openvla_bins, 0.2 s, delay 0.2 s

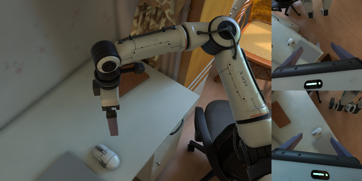R -72 73 816, 0 59 80, 10 80 -59, 128. L -51 319 510, 0 59 80, 10 80 -59, 128. Camera 1777, 0 -59 -80

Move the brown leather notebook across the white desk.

128 127 127 128 128 128 255 128 127 127 128 128 128 255
